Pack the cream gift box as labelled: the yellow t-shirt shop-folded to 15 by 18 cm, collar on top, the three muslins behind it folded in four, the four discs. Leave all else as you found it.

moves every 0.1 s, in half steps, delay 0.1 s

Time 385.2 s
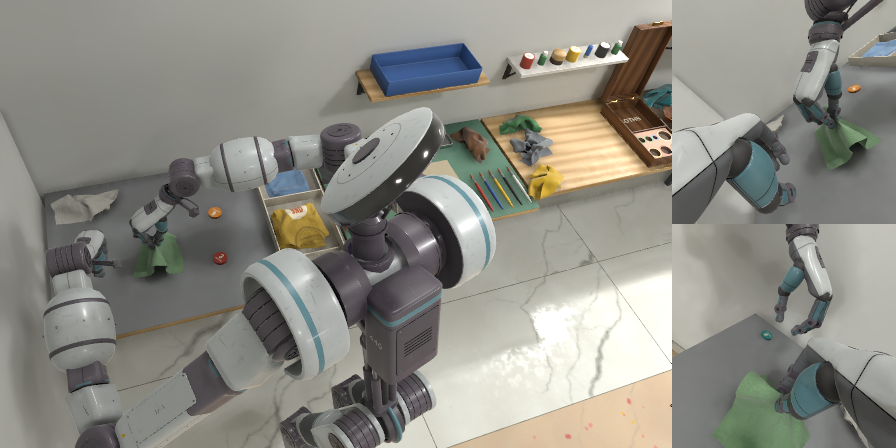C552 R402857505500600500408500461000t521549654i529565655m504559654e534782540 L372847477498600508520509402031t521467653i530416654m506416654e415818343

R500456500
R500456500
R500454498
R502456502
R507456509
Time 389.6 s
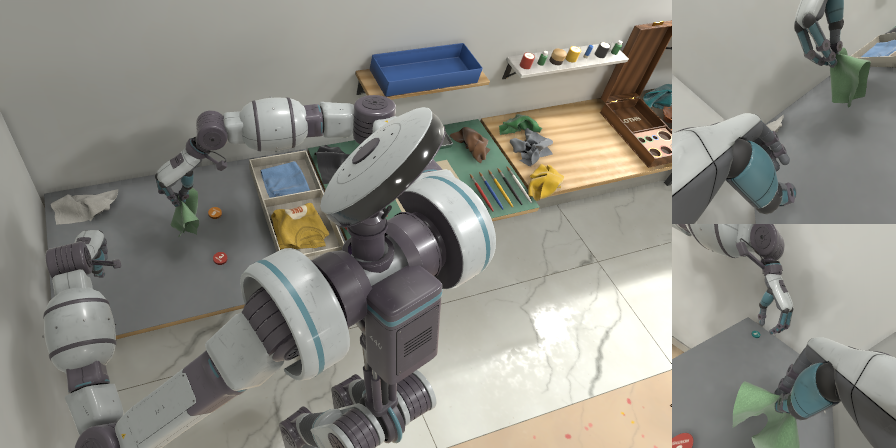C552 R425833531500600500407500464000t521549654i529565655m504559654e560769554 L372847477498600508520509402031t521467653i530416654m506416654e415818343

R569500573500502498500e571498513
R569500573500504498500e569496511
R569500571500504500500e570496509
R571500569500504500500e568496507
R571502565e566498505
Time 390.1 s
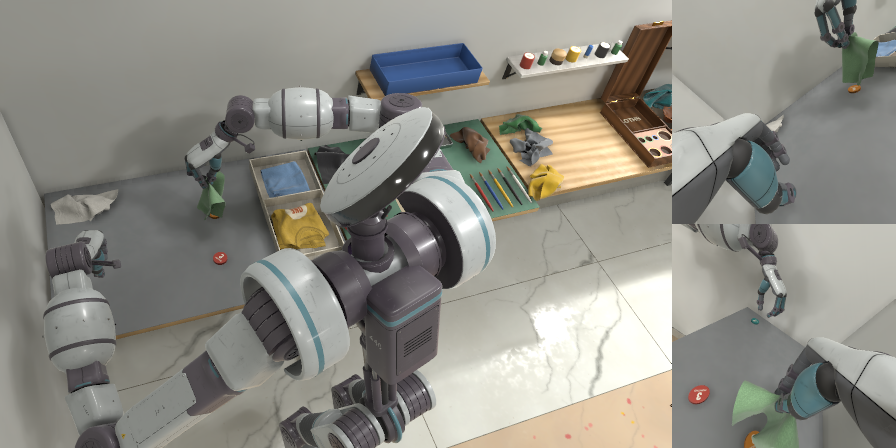C552 R443834549500600500406500466000t521549654i529565655m504559654e578768556 L372847477498600508520509402031t521467653i530416654m506416654e415818343

R569498565500504498500e562494503
R570500563e560494500
R570500563e560494498
R572502561500502500500e560496496
R574502560e560496496
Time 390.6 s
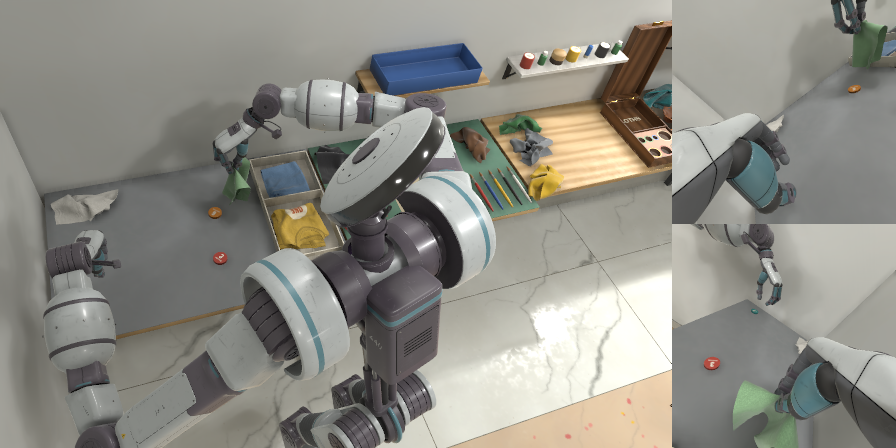C552 R459833563500600500405500468000t521549654i529565655m504559654e594767556 L372847477498600508520509402031t521467653i530416654m506416654e415818343

R576500560e559496494
R578502560e557496494
R578500560e555494492
R580504558e553494492
R578502556
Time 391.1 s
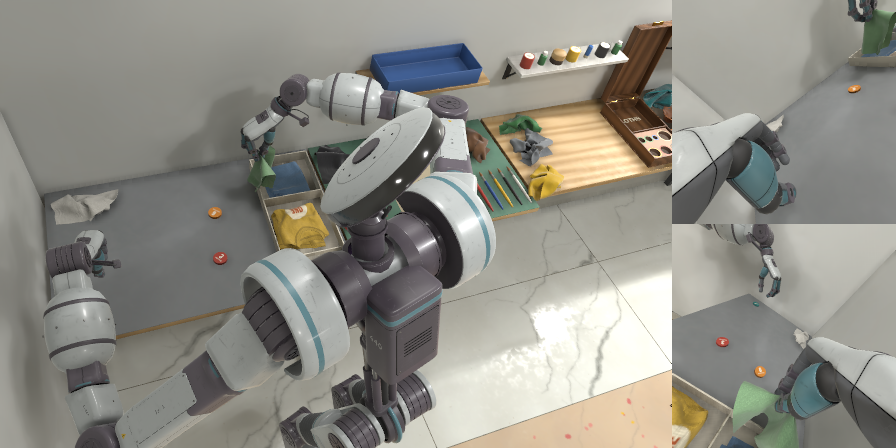C552 R480834580500600500405500468000t521549654i529565655m504559654e608766555 L372847477498600508520509402031t521467653i530416654m506416654e415818343

R574504552
R569504547
R561504541
R556504534e531492492
R548512528
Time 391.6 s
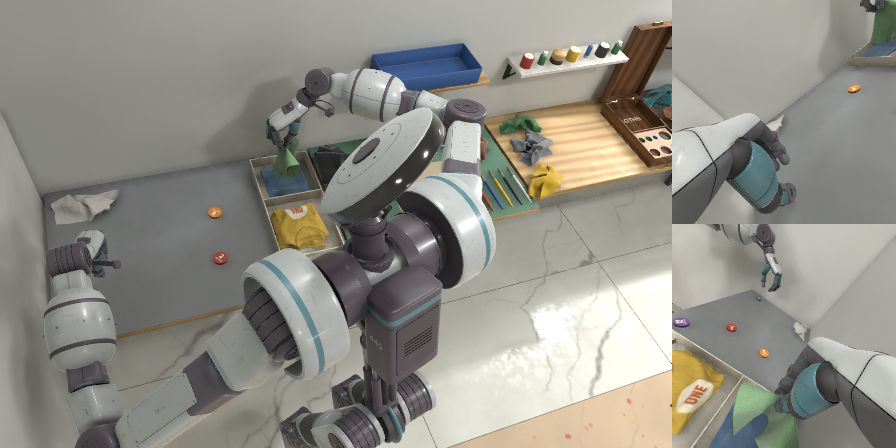C552 R497835591500600499405499468000t521549654i529565655m504559654e619766552 L372847477498600508520509402031t521467653i530416654m506416654e415818343

R542516523
R537528517
R529532512
R514534507
R500536502
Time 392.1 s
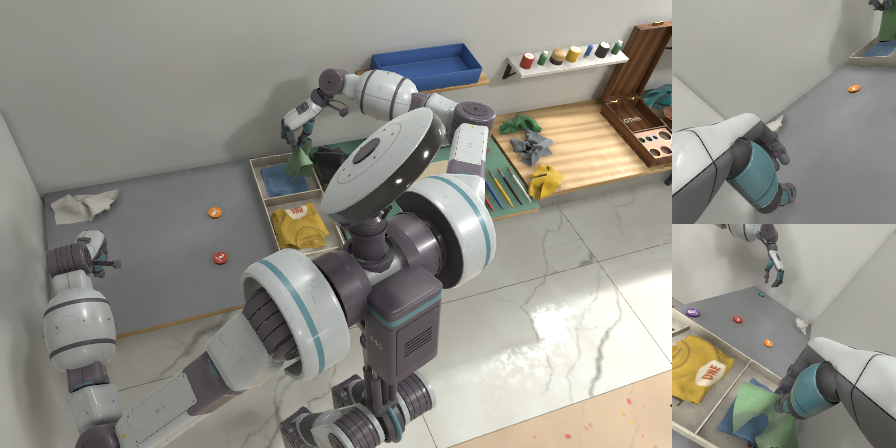C552 R505840595500600499405500468000t521549654i529565655m504559654e622768550 L372847477498600508520508402031t521467653i530416654m506416654e415818343

R488536497
R482536495
R478534492502502498500e480508505
R478536492502502496500e477506506
R473532490502500496500
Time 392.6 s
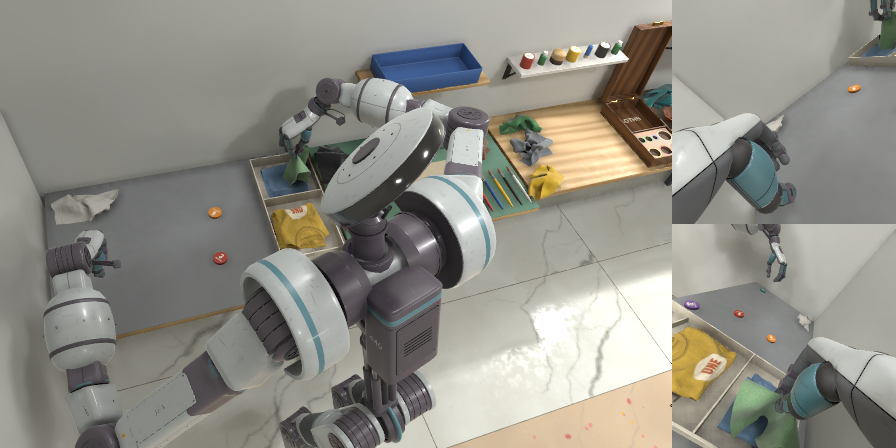C552 R501850594501600500405501469000t521549654i529565655m504559654e618771551 L372847477498600508520508402031t521467653i530416654m506416654e415818343

R469532488502500494500
R465528487502500494500
R463526487502500494500
R465528489502500494500
R465528489502500494500
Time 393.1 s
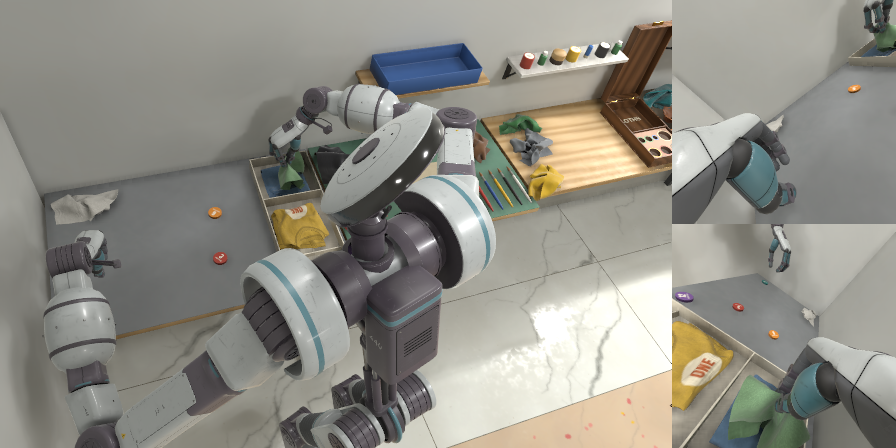C552 R493857591506600502405506469000t521549654i529565656m504559654e609774552 L372847477498600508520508402031t521467653i530416654m506416654e415818343

R469530490503500492500
R469532490503500490500
R473530492505500490500
R473530492505500490500e460500505
R475530490505500490500
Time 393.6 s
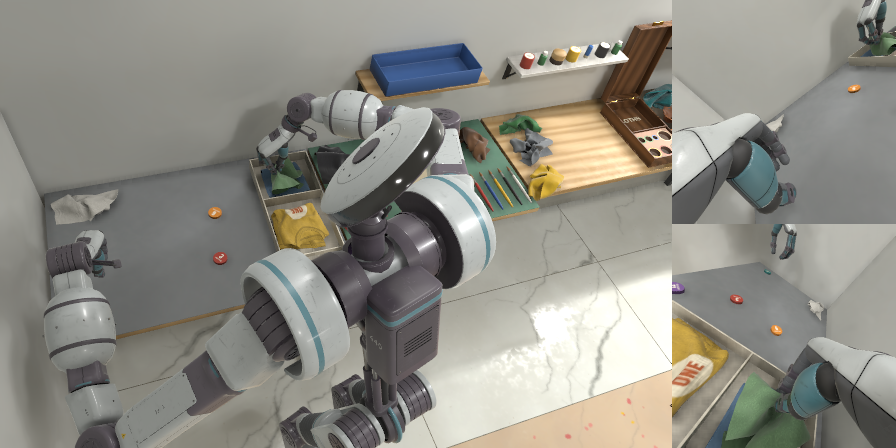C552 R487864589513599504406514469000t521549654i529565656m504559654e599776553 L372847477498600508520508402031t521467653i530416654m506416654e415818343

R477530492503500490500
R482528493503500492500
R486520497502500494500
hold
hold
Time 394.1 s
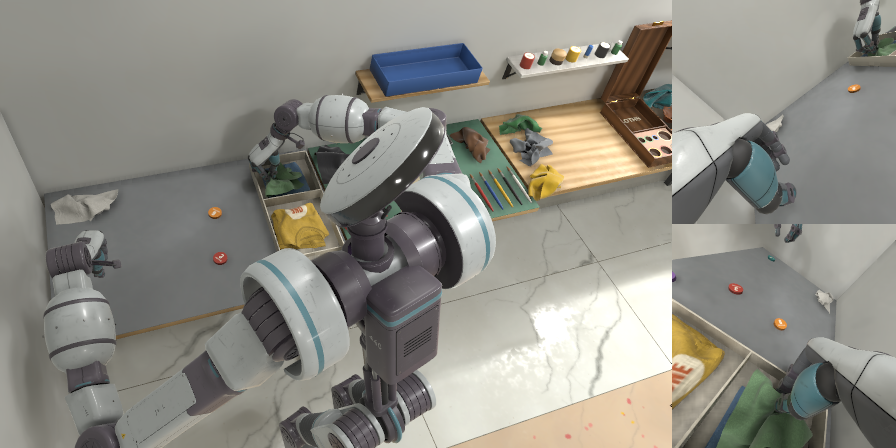C552 R482870588520598506407521469000t521549654i529565656m504559654e591777554 L372847477498600508520508402031t521467653i530416654m506416654e415818343

R502502500
hold
hold
hold
Rm503491495
R498500498t503524490i500486494m502497497
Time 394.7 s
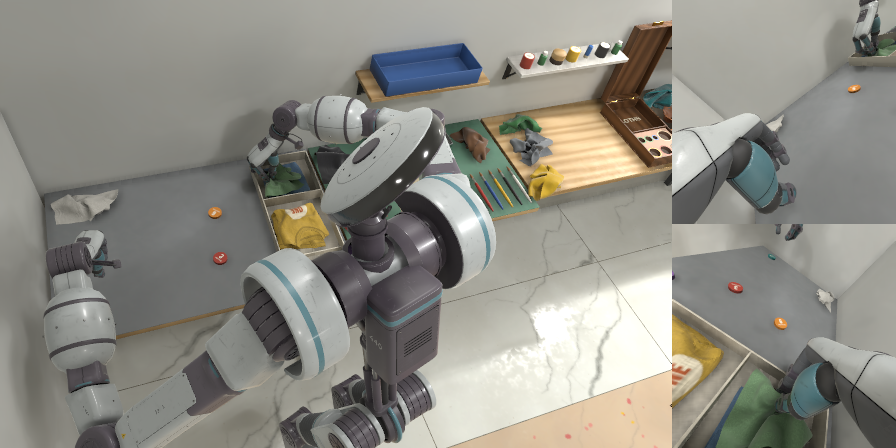C552 R482871588520598506407521469000t521549654i529565656m504560654e592777554 L372847477498600508520508402031t521467653i530416654m506416654e415818343

Rt501503496i500504499m502511500
Rt500488499i500507498m501517501
R498500500t500485499i499514499m501515500
Rt500485501i500514500m501511501
R496500498t500494501i500508501m501511501
